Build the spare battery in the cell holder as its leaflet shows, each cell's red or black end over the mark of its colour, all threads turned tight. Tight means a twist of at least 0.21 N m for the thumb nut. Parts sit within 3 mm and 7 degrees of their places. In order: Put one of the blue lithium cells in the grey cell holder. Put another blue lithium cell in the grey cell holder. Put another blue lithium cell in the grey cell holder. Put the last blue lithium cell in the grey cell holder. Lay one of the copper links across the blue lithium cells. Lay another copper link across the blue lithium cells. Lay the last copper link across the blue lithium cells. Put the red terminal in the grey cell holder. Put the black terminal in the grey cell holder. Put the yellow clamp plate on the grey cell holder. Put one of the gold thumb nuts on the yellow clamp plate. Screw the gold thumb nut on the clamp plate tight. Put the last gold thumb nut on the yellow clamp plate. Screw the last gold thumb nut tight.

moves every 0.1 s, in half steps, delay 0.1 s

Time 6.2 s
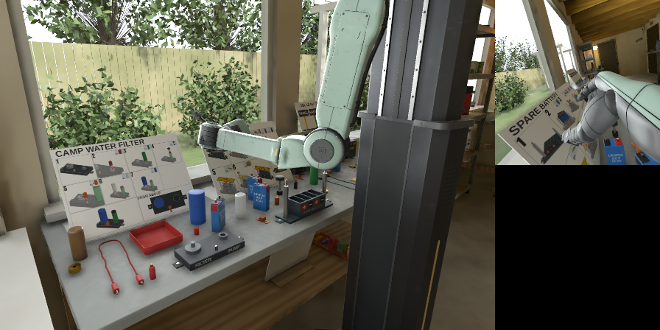C517 R485559534476551583577457548053t520506649i519604650m508552590r487548580e554545429

R485506492513454463500t500508500i501493500m500500499r500500499
R482506486513456463500t499500500i500499500m500500501r499500500
R480506479513456463500t499500500i500502500m500500501r499500500
R479508475513456461500t500499500r500500501
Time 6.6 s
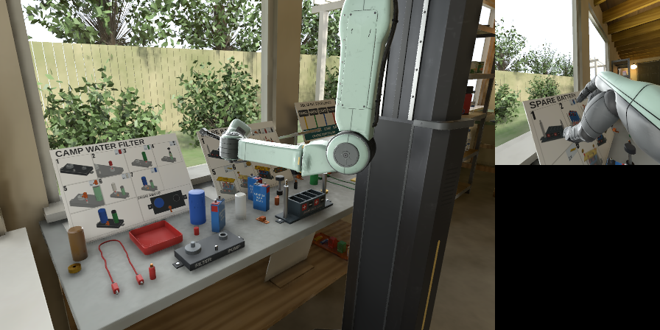C517 R480561532464553577541435564046t519511649i520599650m508552590r486548580e566545423

R478508469515456462500r501500500
R478510465517458462500
R477512461517458462500
R477514459515456464500
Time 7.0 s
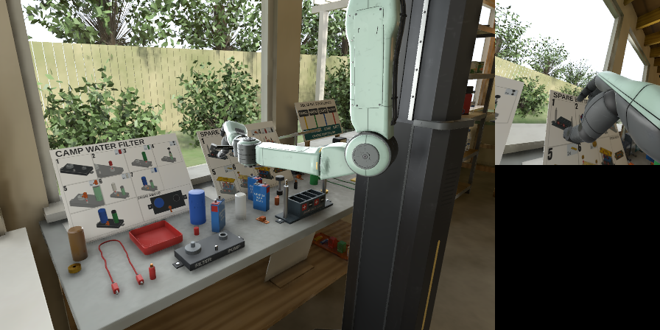C517 R476563526458556571504422563047t519511649i520602650m508552590r487548580e572544418

R478514455517456464500
R478514453519458464500
R480518449519456464500
R480516449519456464500
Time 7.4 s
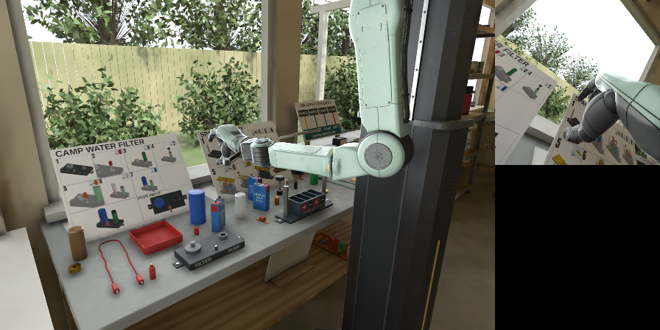C517 R471566516453560564462420547047t520511649i520602650m508553590r487548580e577543412

R486518450516460468500
R488516454516462472500
R490516452518458472500
R492518449520456470500
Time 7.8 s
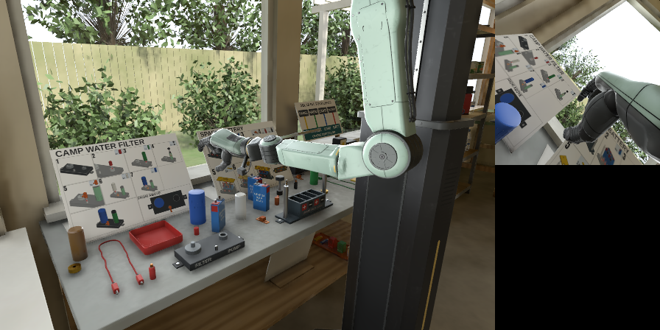C517 R467571503450565557429431516047t520511649i520602650m508553590r487548580e578542407

R496520449520454468500
R500522450520452470500
R504520452520452472500
R508518455520452472500
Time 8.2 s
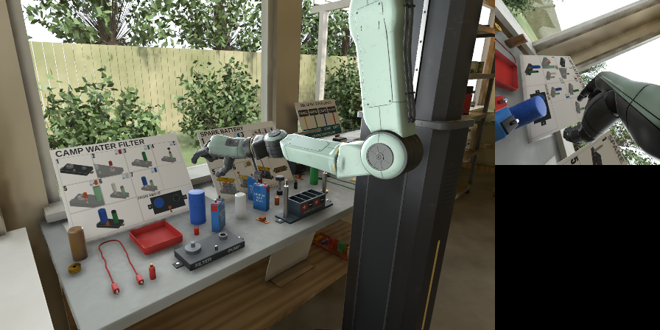C517 R467575493447567551417447483047t520511649i520602650m508553590r487548580e576542406

R513518459520450472500
R517516462519450474500
R520514466517448476500
R522512469517448476500
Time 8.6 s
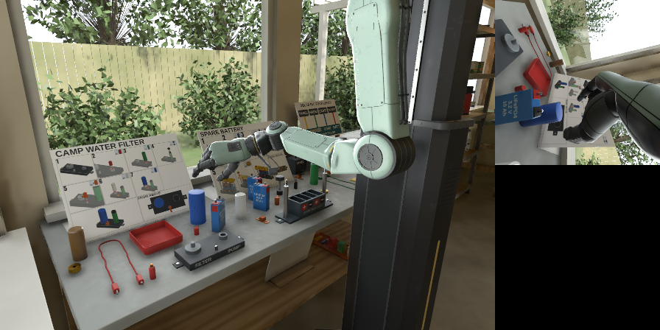C517 R469580482443571542422470446047t520511649i520602650m508553590r487548580e573543408

R526510473517448478500
R527510479515448480500
R524510485512452481500
R520510488510456485500
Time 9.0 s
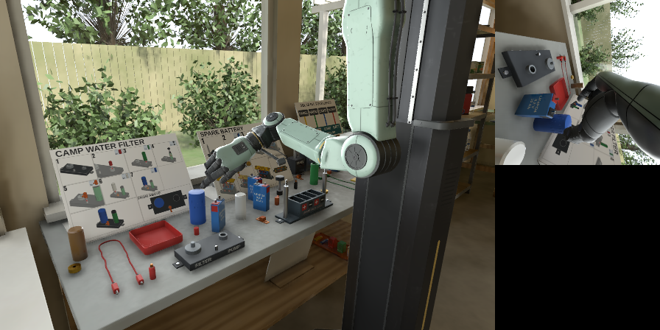C517 R475582475441575529447490416047t520511649i520602650m508553590r487548580e568544414

R513514492507466489500
R507518495503480492500
R502516496501488496500
R500508498
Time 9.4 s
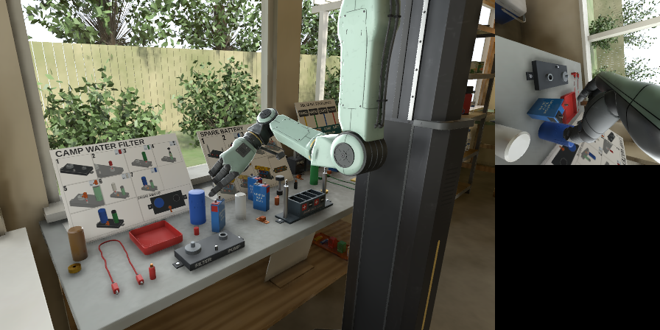C517 R478586473441578518470499405047t520511649i520602650m508553590r487548580e564545421

R500504500500498498500
hold
hold
R500502502
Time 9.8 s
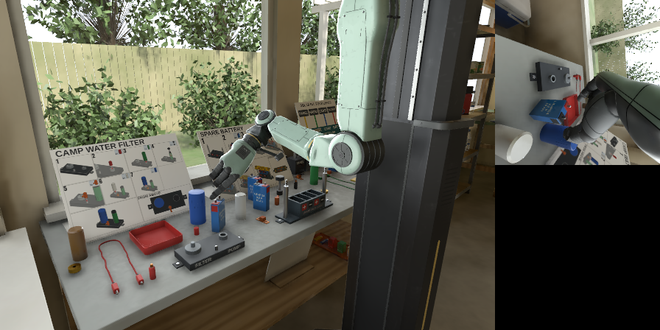C517 R479587473441579517472500404047t520511649i520602650m508553590r487548580e564545421

R496514499
R494526499500502500500
R494536499
R498540500
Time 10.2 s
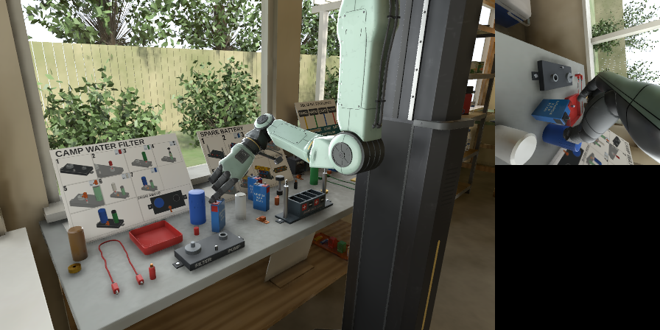C517 R478591473441579518471500404047t520511649i520602650m508553590r487548580e563545422

R500534500
R500524500
R502512500
hold
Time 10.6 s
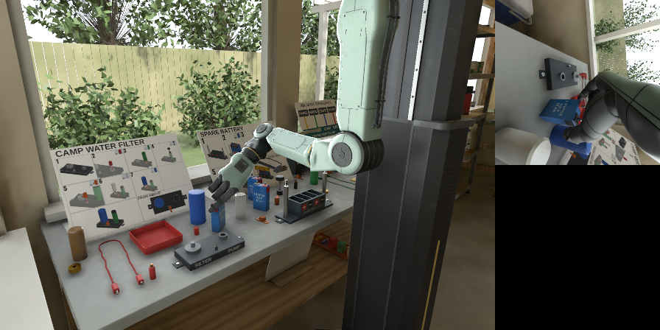C517 R477598472441579518471500404047t520511649i520602650m508553590r487548580e563545422

R500500500
Rt500502500i500499500
Rt500505500i500495500
Rt500505500
Rt500505500i500495500
Rt500504500i500495500
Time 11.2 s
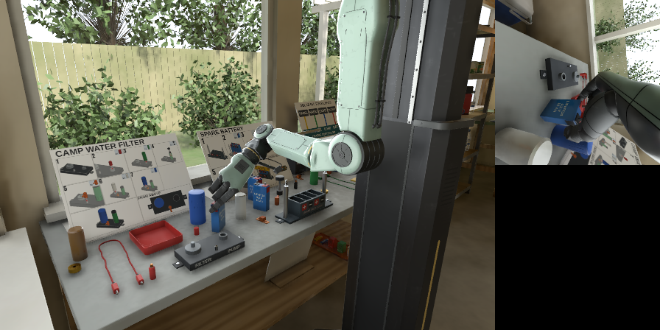C517 R477598473441579518471500404041t520515649i520597650m508553590r487548580e563545422

Rt500504500i500495500
Rt500504500i500495500
Rt500504500i499500500
Rt500504500i500501500
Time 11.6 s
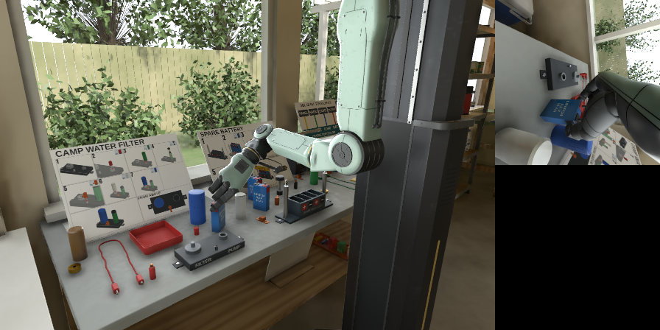C517 R477598473441579518471500404034t519520649i519594650m508553590r487548580e563545422

Rt501505499i501492499m500500498r500500499
Rt501513498i502484498m500499496r500500496
Rt501519496i502478496
R500498500m500500496r500500496
R500484500t501521496i502479496m500500496r500500497
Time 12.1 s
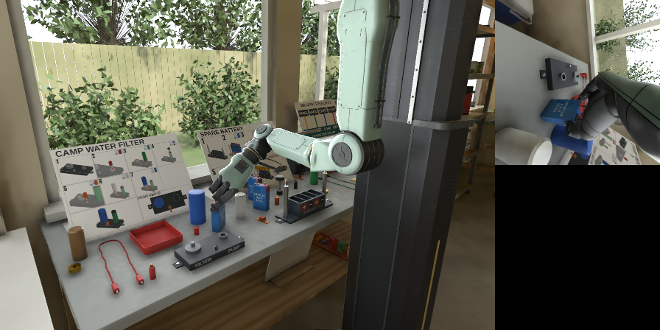C517 R477598472441579518471500404031t520522648i519591650m508552586r487549576e563545422

R500470500i503479496m500500496r500500497
R500466500m500500496r500500497
R500468498m500500496r500501497
R500480500m500500496r500501497
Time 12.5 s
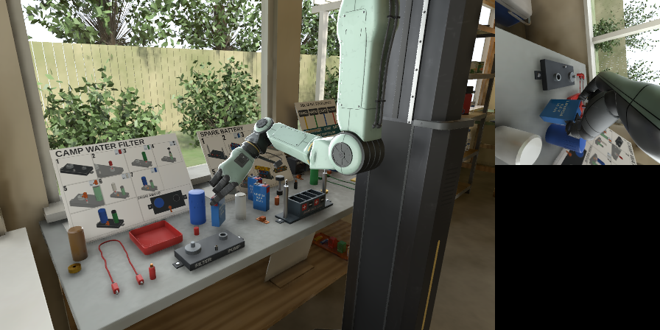C517 R477592473441579518471500404031t520522648i520591650m508552581r487549572e564545422

R502492500
Rm500501498r499501497
hold
Rm500502498r500501498
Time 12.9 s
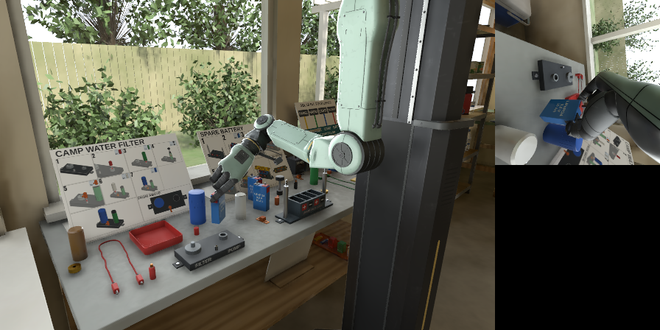C517 R478591473441579518471500404031t520522648i520591650m508553577r486550568e564545422

hold
R500498500
hold
R500494500
R502474500500502500500
R506452503500508500500
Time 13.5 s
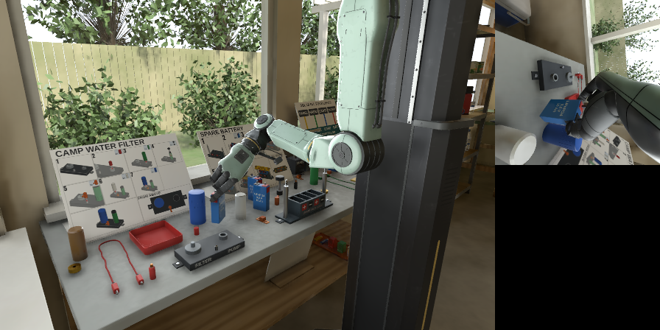C517 R477590473441579518471500404032t520522648i520591650m508554576r487551567e564545422

R519434508500520500500
R532422514500534500500
R546428520500546500500
R555444525500554500500
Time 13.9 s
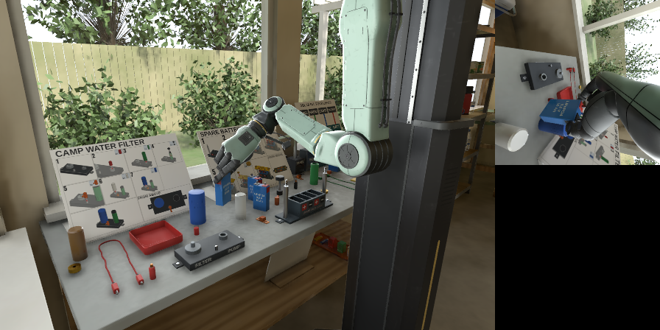C517 R485573477448579532448500415032t520522648i520591650m508554576r487551567e567544414

R561460530502558500500
R562472532502560500500
R566482533500560500500
R568488533500560498500
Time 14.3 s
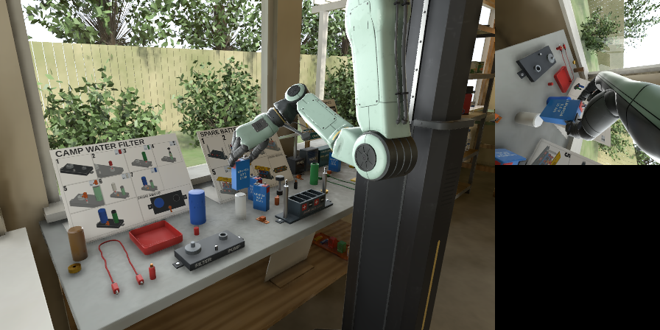C517 R497566483464579549419500441032t520522648i520591650m508554576r487551567e571542402

R570494533502560498500
R574498536502560498500
R576504536502560498500
R578508536502558498500
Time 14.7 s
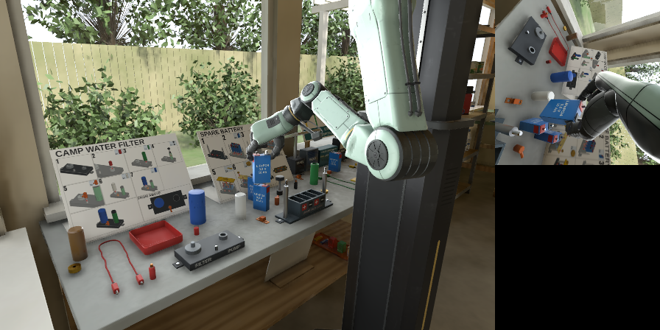C517 R517566493493580560401500489032t520522648i520591650m508554576r487551567e571536385

R580510538502558500500
R582512539502560498500
R584516539502560498500
R586520539502560498500
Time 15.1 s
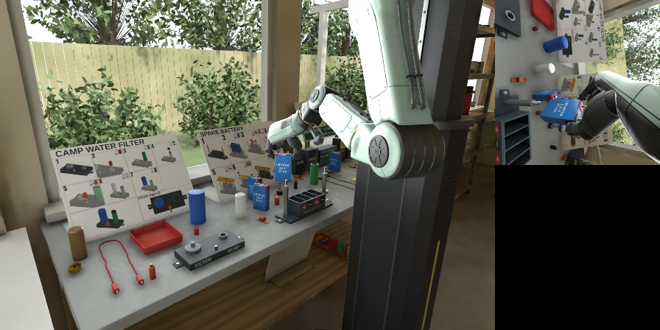C517 R533568500517580558404500528032t520522648i520591650m508554576r487551567e569534380

R589524542502560498500
R587528541502558498500
R580534536500550498500
R565538528501540496500
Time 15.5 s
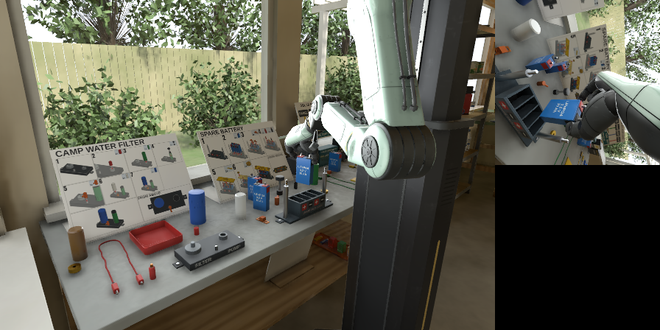C517 R553574509539580545425499566032t520522648i520591650m508554576r487551567e566534380

R538536515502524496500
R514532504
R502520498500502498500
R500508500
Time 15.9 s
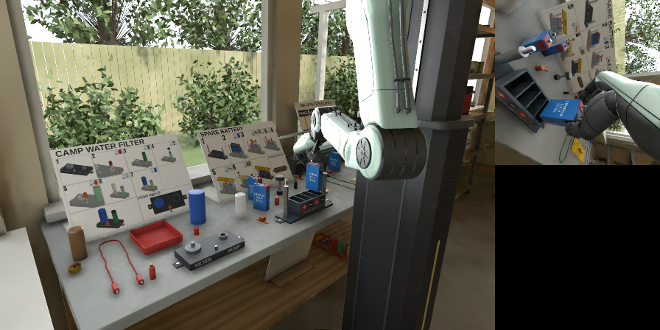C517 R561581511546580539436499577032t520522648i520591650m508554576r487551567e565535383

hold
hold
hold
hold
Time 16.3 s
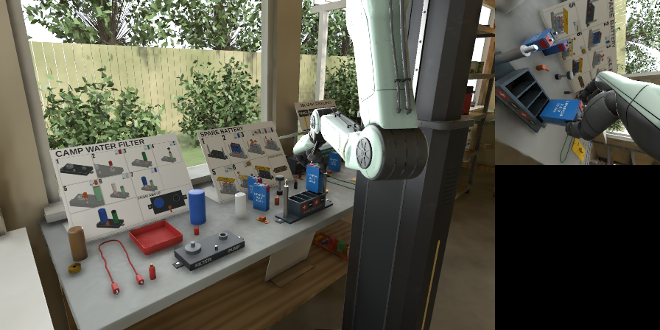C517 R561582511547579539436500577032t520522648i520591650m508554576r487551567e565535383

R502502496
R504504497500502498500
R504506499
R500506498
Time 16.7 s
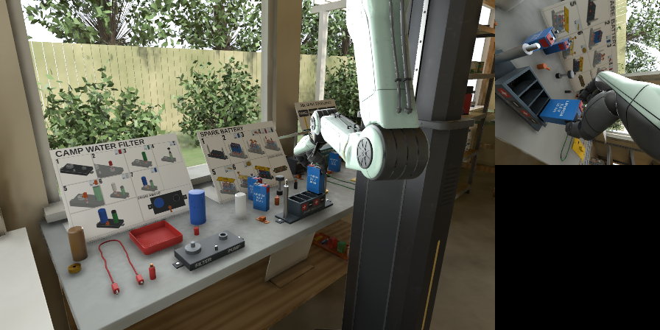C517 R562582511548579539437500578032t520522648i520591650m508554576r487551567e565535382

R500506498
R500508500
R500514500
R500520500
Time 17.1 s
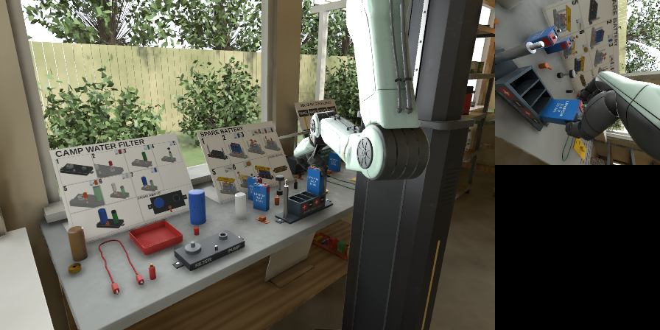C517 R562585511548579539437500578032t520522648i520591650m508554576r487551567e565535382

R500524500
R500528500
R500528498
R498526498
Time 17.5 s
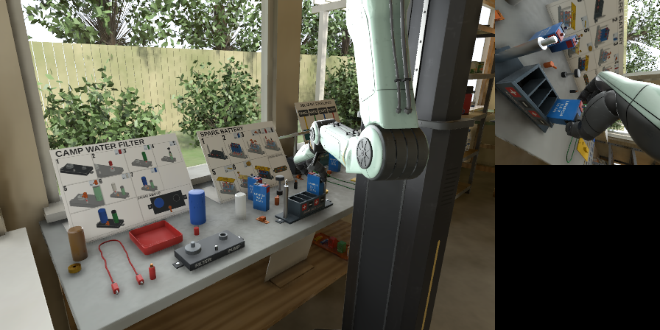C517 R562591511548579539437500578032t520522648i520591650m508554576r487551567e565535383

R498522500
R500518500
R500512498
R500506500
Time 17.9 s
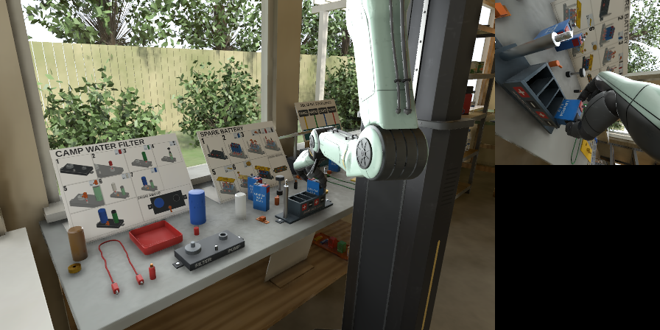C517 R562596511548579539437500578032t520522648i520591650m508554576r487551567e565536383

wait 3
R500500500t500510499i501489499
Rt500501500i500499500
Rt500499500i500501500
hold
Rt500499500i500501500
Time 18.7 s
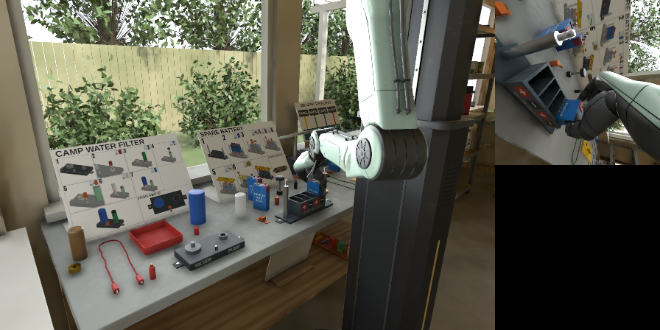C517 R562596511548579539437500578035t520520649i520593650m508554576r487551567e565536383

hold
Rt500495500i500505500m500500501r500500501
Rt500495500m500499506r500498506
Ri500503500m500499507r500497508
Rm500500507r500498508
Rm500500507r500500506
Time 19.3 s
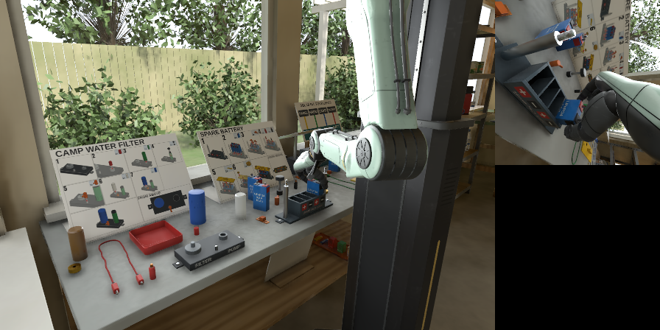C517 R562596511548579539437500578042t520515649i520598650m508553582r487548574e565536383

Rm500499506
R500498500m500499504r500500502
hold
R500490500m500500501r500500501
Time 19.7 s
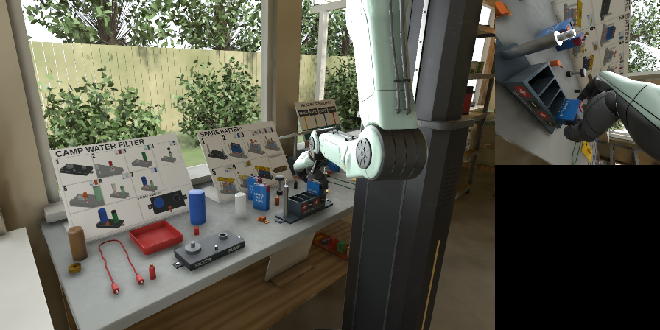C517 R562596511548579539437500578042t520514649i520598650m508552589r487548579e565536383

R500472500
R492454501500498500500t500497500i500504500
R481440506
R462448513498496500500t500497500
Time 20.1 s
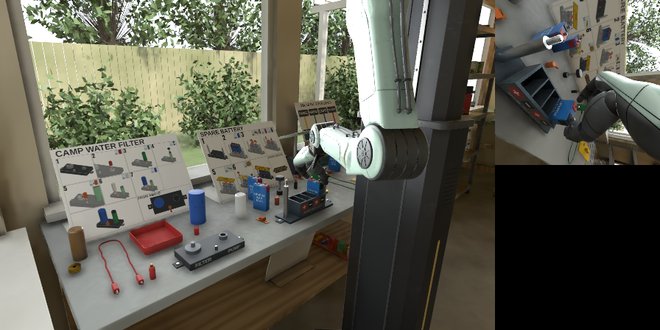C517 R560589511547579539436500577044t520513649i520600650m508552589r487548579e566535383

R441472521498494500500
R426488527500494500500
R414496529500496500500
R405498530500496500500
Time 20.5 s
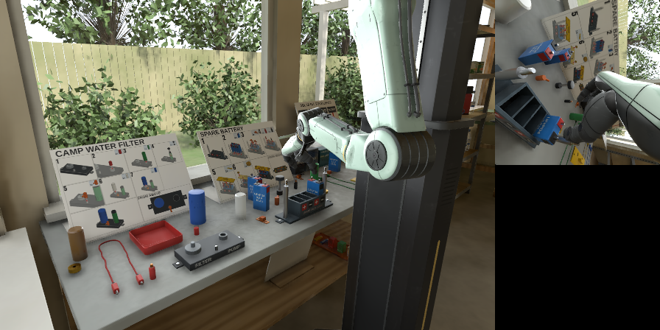C517 R547583516546579540433501575047t520511649i520601650m508552589r487548580e574539395

R403498532500496502500
R403500532500496502500
R403500532
R405500530
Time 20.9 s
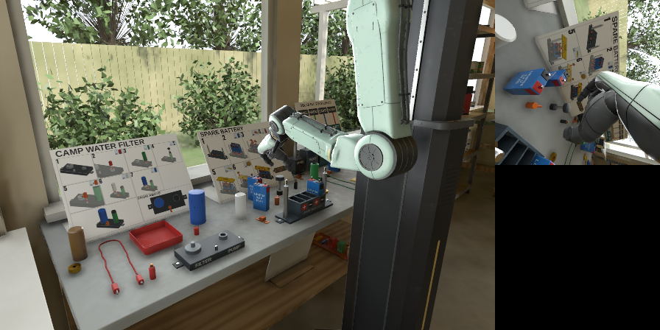C517 R528582522546579542432501573047t520511649i520601650m508552589r487548580e573543408

R414504525
R429510521
R458518513
R485522504
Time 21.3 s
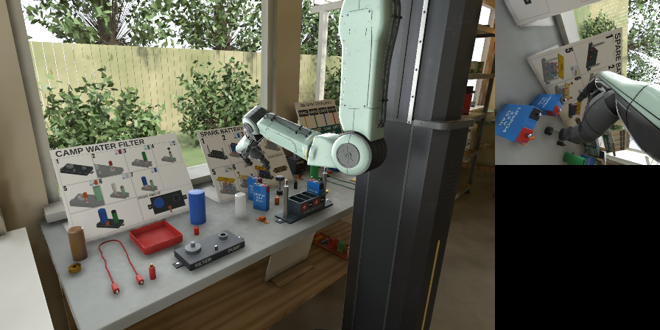C517 R509584528546579542432501573047t520511649i520601650m508552589r487548580e564545422

R498516500
R500508500
hold
hold
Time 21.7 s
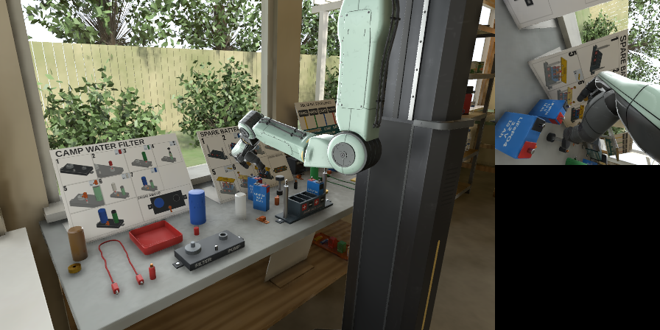C517 R507587529545579542432500573047t520511649i520601650m508552589r487548580e563545423

hold
hold
R502514498502500500500
R502530500
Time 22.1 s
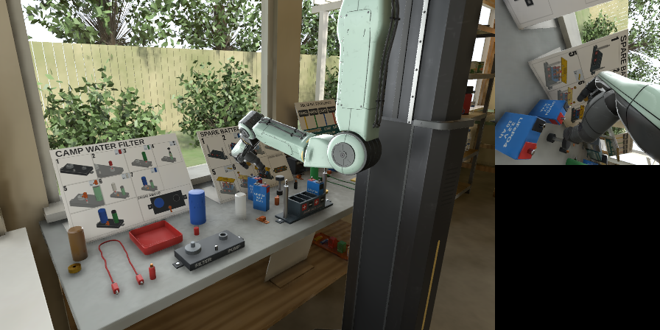C517 R507587529545579542432500573047t520511649i520601650m508552589r487548580e563545423

R500538500
R500538500
R500534500
R500524500
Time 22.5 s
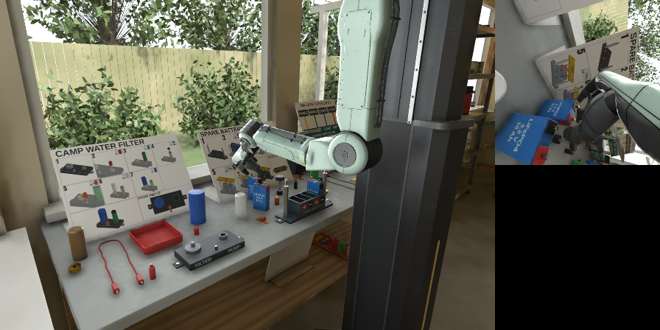C517 R507596529545579542432500573047t520511649i520601650m508552589r487548580e563545423

R500512500
hold
hold
Rt500502500i500499500
